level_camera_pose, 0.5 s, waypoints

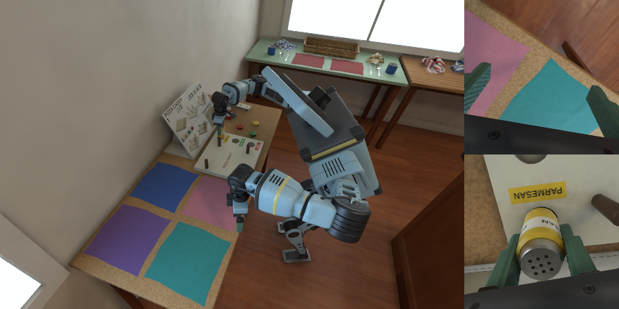R -43 873 1106, 1 100 0, -23 0 -97, 42. L 45 776 485, 0 100 0, 4 0 -100, 110. Base. Camera 1749, 2 69 72, 100 -3 0
R489718527501600500477500403042 L511694371500600500504500400110 B500500500

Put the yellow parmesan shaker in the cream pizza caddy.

R489720527501600500477500403032
